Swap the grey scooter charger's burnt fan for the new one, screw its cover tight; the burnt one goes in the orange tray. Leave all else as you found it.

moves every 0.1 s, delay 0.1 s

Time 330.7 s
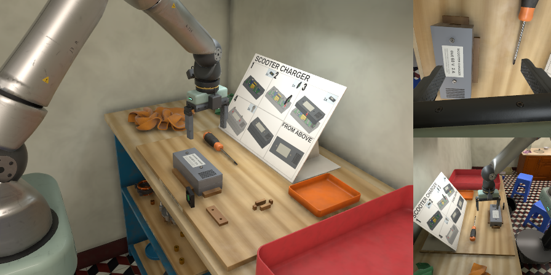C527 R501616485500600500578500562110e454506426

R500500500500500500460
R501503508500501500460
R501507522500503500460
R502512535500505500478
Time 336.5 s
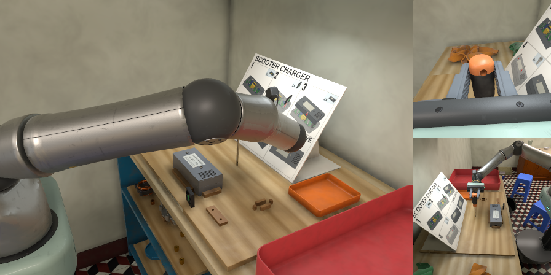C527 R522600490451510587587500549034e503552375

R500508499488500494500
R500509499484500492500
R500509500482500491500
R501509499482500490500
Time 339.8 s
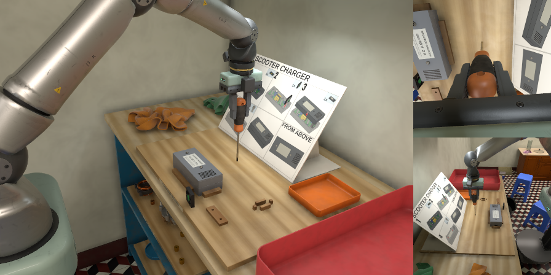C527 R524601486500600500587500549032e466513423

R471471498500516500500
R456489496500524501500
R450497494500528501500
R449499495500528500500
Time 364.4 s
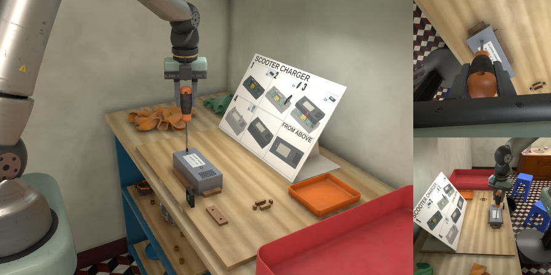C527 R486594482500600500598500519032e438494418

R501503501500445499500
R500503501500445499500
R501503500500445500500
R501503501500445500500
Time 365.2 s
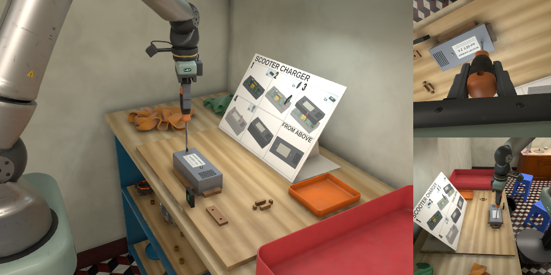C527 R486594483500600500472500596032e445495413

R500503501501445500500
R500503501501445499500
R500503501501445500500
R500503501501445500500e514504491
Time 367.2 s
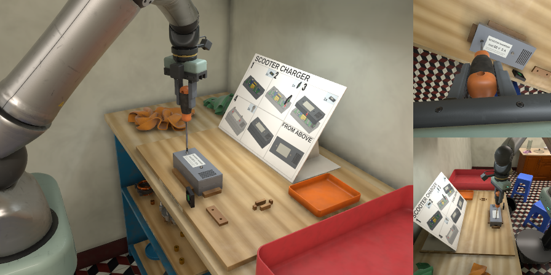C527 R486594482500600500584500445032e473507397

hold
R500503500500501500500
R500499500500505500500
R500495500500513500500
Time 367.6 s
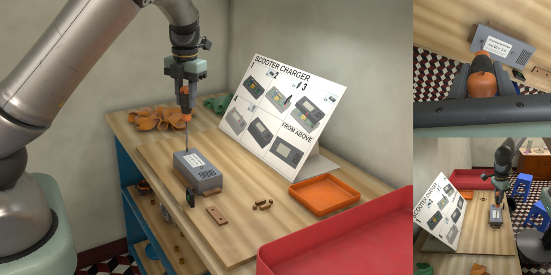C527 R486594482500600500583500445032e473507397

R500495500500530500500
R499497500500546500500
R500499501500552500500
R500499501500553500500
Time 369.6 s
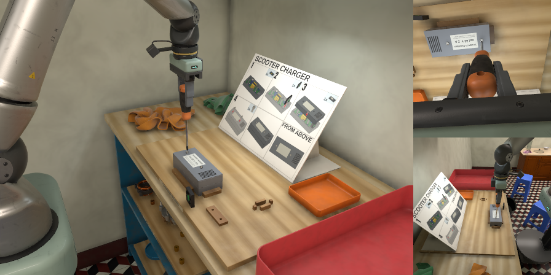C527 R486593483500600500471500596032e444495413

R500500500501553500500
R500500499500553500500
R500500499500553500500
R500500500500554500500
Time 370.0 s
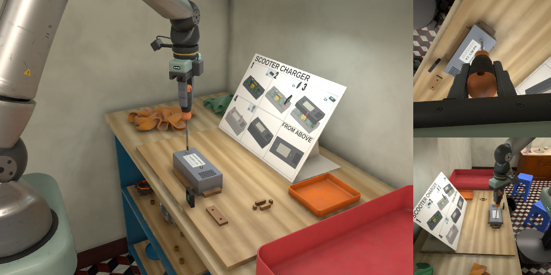C527 R486593483500600500541500591032e441494415

R500500499500554500500
R500500500500553500500
R500500500500553500500
R500500499500553500500
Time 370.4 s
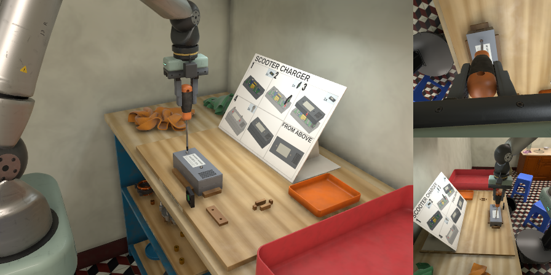C527 R486593483500600500598500521032e437494418

R499500499500553500500
R499499500500550500500
R500500500500531500500
hold
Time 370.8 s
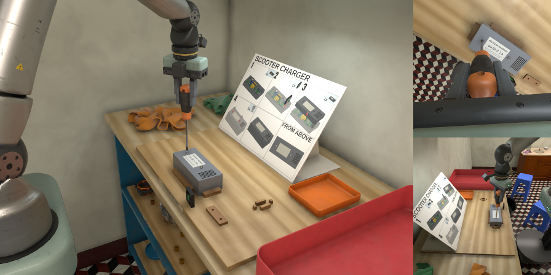C527 R486593482500600500586500449032e433494420

hold
hold
R500503500
R500507499500497500500
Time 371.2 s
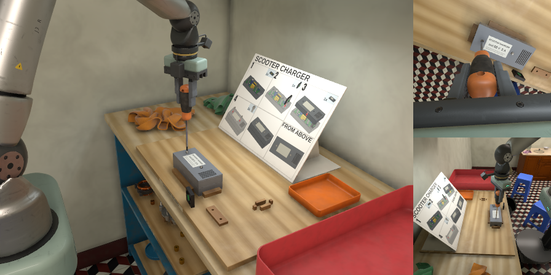C527 R486593482500600500584500446032e433494420

R501506499500480500500
R501503500500460500500
R501503500499452500500
R500503500499451499500
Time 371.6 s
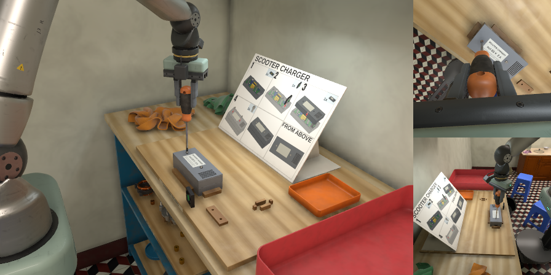C527 R486594482500600500599501483032e435494420

R500503500500450499500
R501503500500449500500
R501503500500450500500
R501503500500451499500
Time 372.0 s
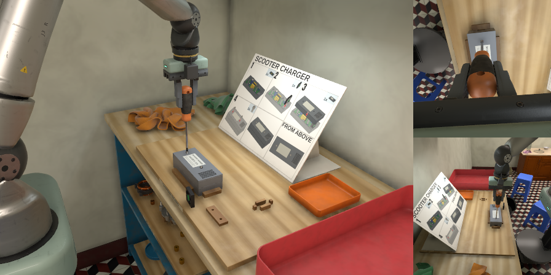C527 R486594482499600500578501563032e439494417

R501503501500451499500
R501503501500450499500
R501503501500450499500e511501493
R500503501501450499500
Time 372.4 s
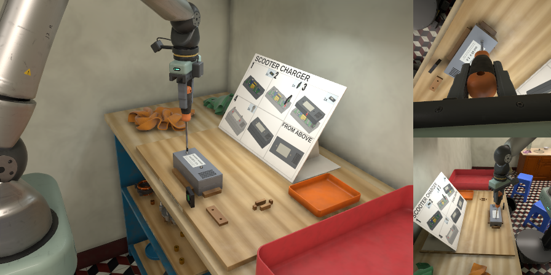C527 R486594483500600499514501599032e443495414

R501503501501450500500
R500503501501453500500
R500503501501471499500
R500503501501490499500
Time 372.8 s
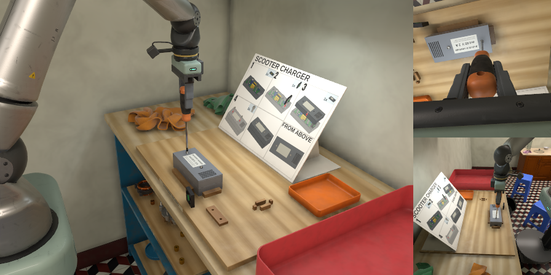C527 R486594483500600500453500588032e446495412

hold
hold
R500498501501503499500
R500493500501507499500
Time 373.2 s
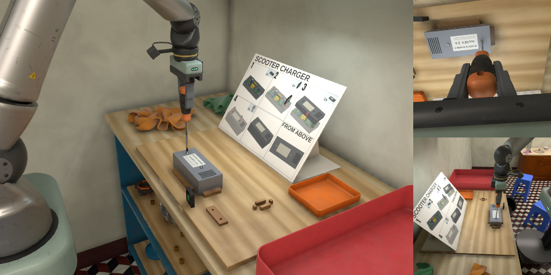C527 R486594483500600499453500588032e446495412

R503487494500514500500
R507485488500522500500
R510491482500532500500
R512497478500539500500
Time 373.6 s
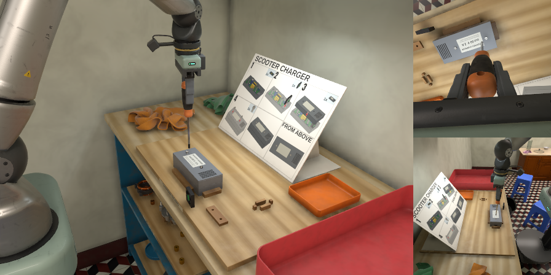C527 R489589478500600500486500599032e443492409

R513500476500542500500
R513500475500542500500
R513499476500541500500
R512500479500537500500
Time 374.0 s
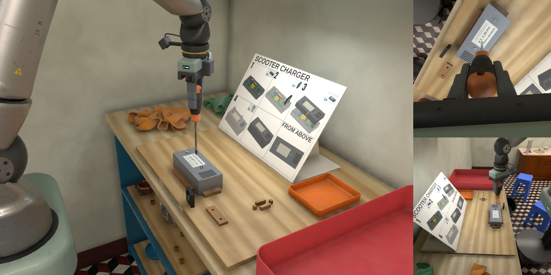C527 R494589468500600500542500591032e441491407

R509505485500527500500
R505509491500516500500
R502507496499508500500
hold
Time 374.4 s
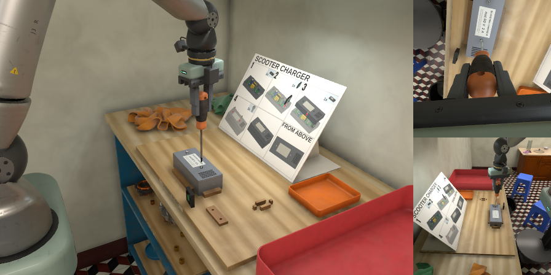C527 R497591463500600500572500570032e441490406

R500499500
hold
hold
R500500500
R500503500
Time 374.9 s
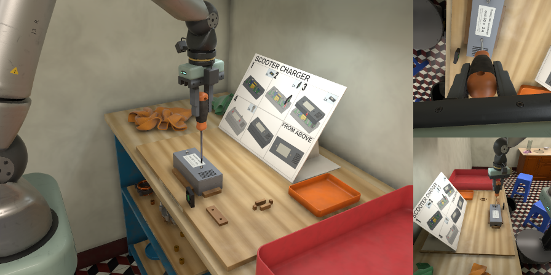C527 R497591463500600500572500570032e440490406

R499509500
R499511500
R500509500
R500505500500488500500
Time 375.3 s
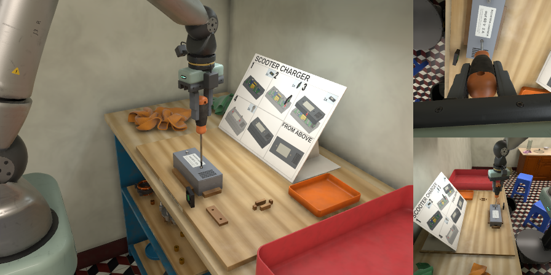C527 R497594463500600500572500570032e441491407

R500504500500467500500
R500504500500453500500
R500504500501449500500
R500504500500448500500
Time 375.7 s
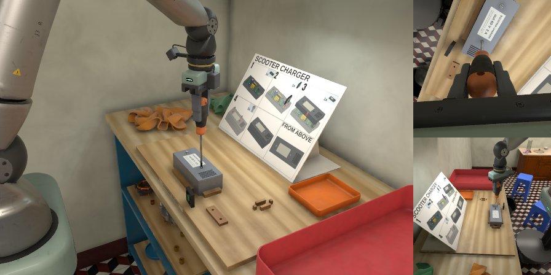C527 R497594463500600500536500593032e443491406

R500504501500448500500
R500504501500448500500
R500504500501448500500
R500504500501448500500e510502490
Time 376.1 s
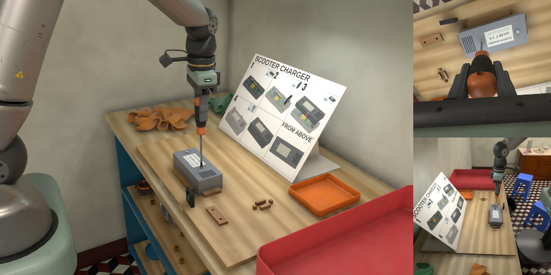C527 R497594463500600499460501591032e445492404

R500503500501448500500
R500503500501448500500
R499503500500448500500
R500503501500448500500
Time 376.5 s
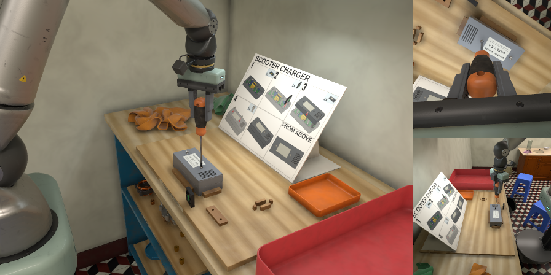C527 R497594462500600500406500535032e449492400

R500503500500448501500
R500503500501448501500
R500503500501448500500
R500503500500448500500
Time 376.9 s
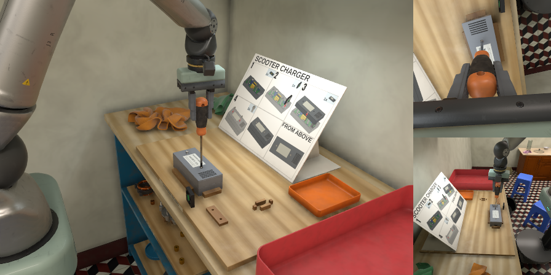C527 R497594462500600500409500458032e452493397

R500503500500448501500
R500503500500448501500
R500503500500448501500
R500503500500449501500
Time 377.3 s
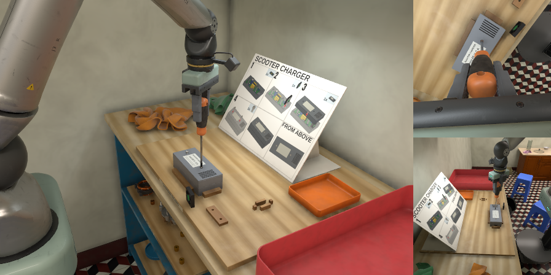C527 R497594462501600499476499403032e458495392

R500503499501449501500e517508486
R500503499501448501500
R500503500500448501500
R500503500500460500500
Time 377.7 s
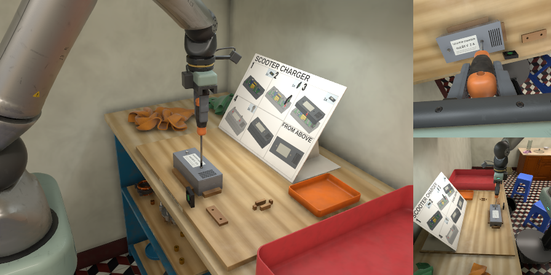C527 R497594462500600500544500410032e463497388

R500503500500481501500
hold
hold
R500503500500500500500
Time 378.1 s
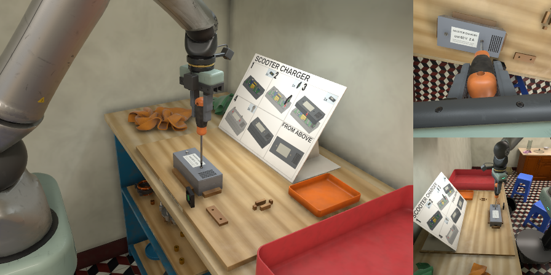C527 R497594462500600500573500432032e466499386

R500501500500503500500
R500497500500508500500
R500494500500521500500
R500495499500539500500
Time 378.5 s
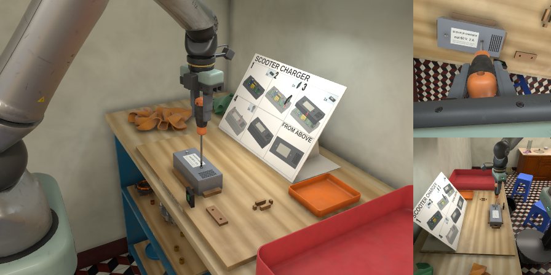C527 R497594462500600500569500428032e465499386

R500499500500550500500
R499500500500553500500
R499500500500553500500
R500500500500553500500
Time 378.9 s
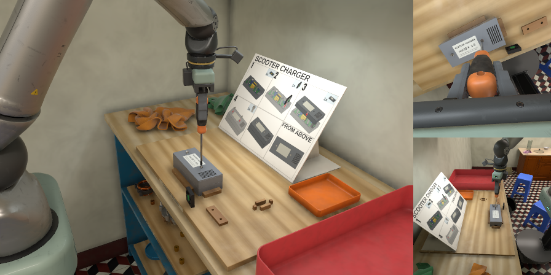C527 R497593462500600500507500400032e459495390

R500500500500553500500
R500500500500553500500
R500499500500554500500
R500499501500554500500
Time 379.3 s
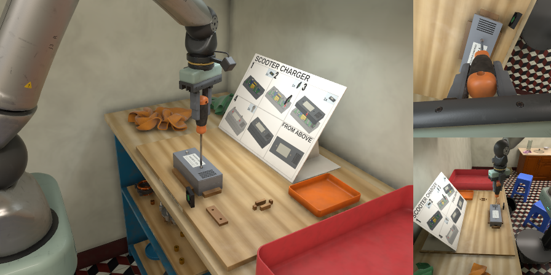C527 R497593462500600500432500427032e454493394

R500500500499553500500
R500500500499553500500
R500500500500553500500
R500500501500553500500
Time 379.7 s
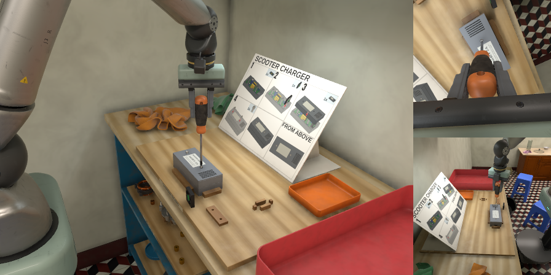C527 R497593462500600500401500512032e449492399

R500500500500553500500
R500500500500554500500
R500500500500554500500
R500500500500553500500
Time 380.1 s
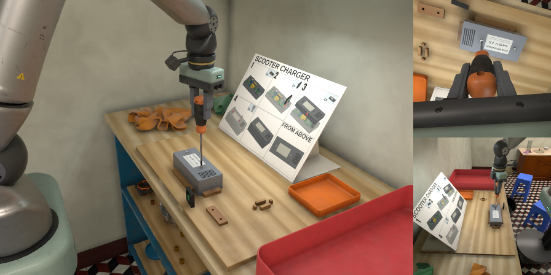C527 R497593462500600500433500574032e446491402

R500500500500553500500
R500500500500553500500
R501500500500553500500e496500503
R500500500500554500500
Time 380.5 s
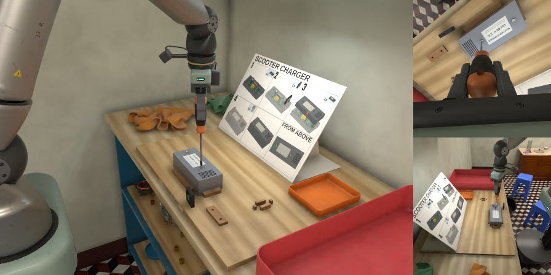C527 R497593463500600500519500598032e443491405

R500499499500554500500
R500499500500553500500
R500500500500553500500
R500500500500553500500
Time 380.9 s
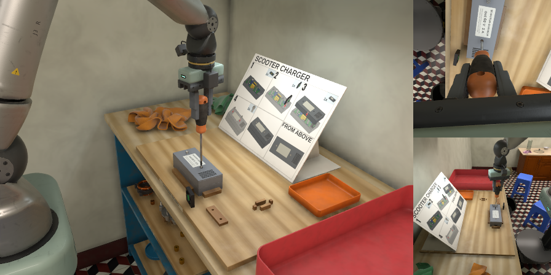C527 R497593462500600500579500561032e441491406

R500500500500553500500
R500500499500553500500
R500500500500554500500
R500500500499554500500
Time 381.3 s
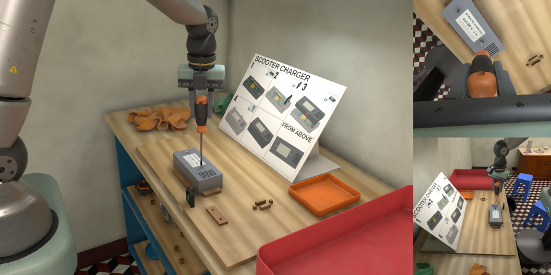C527 R497593462500600500596500474032e438491410

R500500500499541500500
R500500500500519499500
hold
hold
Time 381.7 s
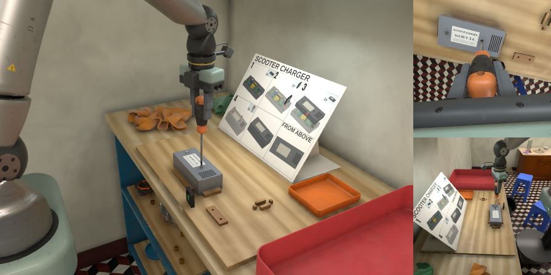C527 R497593462500600500573500432032e436491411

hold
R500503500
R500507500500497500500
R500506500500477501500
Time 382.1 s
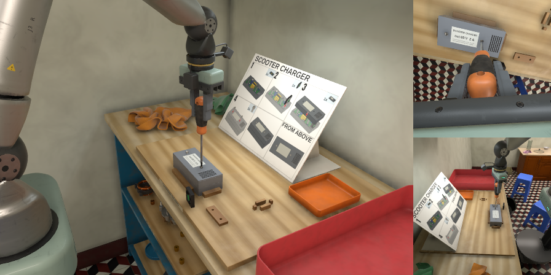C527 R497594462500600500575500433032e437491412

R500503500500456500500
R500503500500447500500
R500503500500445500500
R500503500500445500500
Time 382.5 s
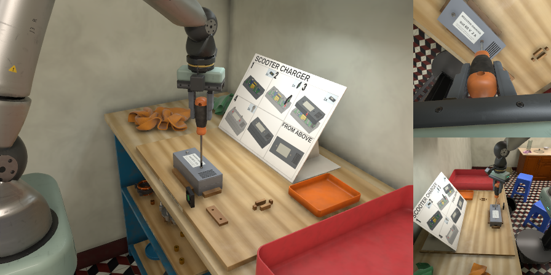C527 R497594462500600500600500490032e438491410

R500503500500445500500
R500503500500445500500
R500503500500444500500
R500503501500444500500
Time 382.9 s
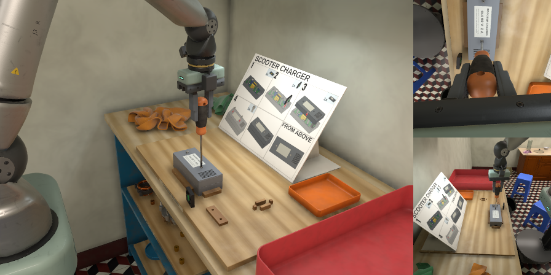C527 R497594462500600500574500567032e441491407

R500503501500445500500
R500503500500445500500
R500503500500445500500
R500503500500445500500
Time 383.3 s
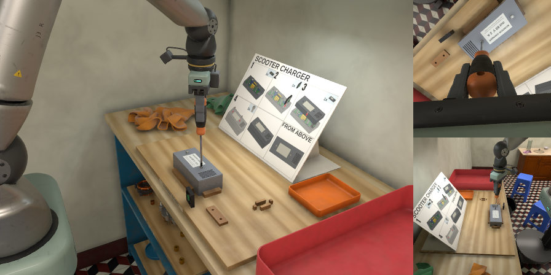C527 R497594462500600500489500599032e444491404

R500503500500445500500
R500503500500445500500
R500503500500444500500e510502491
R500503500500445500500
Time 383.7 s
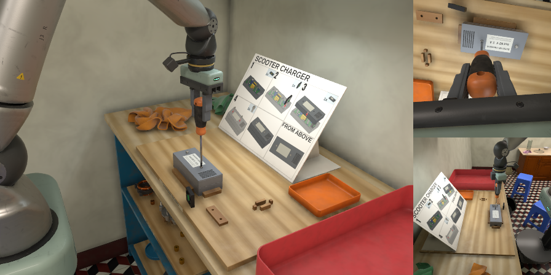C527 R497594462500600499425500566032e446492402

R500503500501445500500
R500503500501445500500
R500504500500445500500
R500504500500445500500
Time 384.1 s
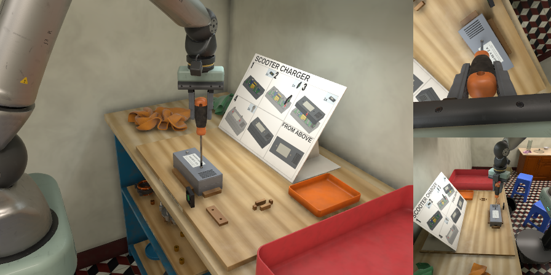C527 R497594462500600499402500479032e451493398

R500504500500444500500
R500504500500444500500
R500504500500445501500
R500504500500445501500e516506488
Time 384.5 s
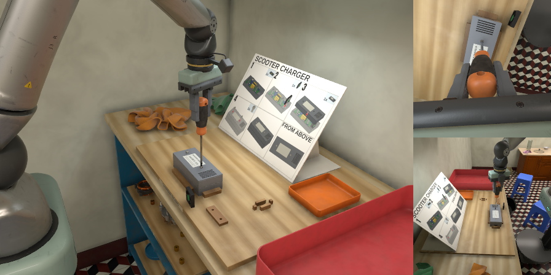C527 R497594462501600499442500418032e454494395

R500504499501445501500
R500504499501445501500
R500504500500445500500
R500504500500444500500
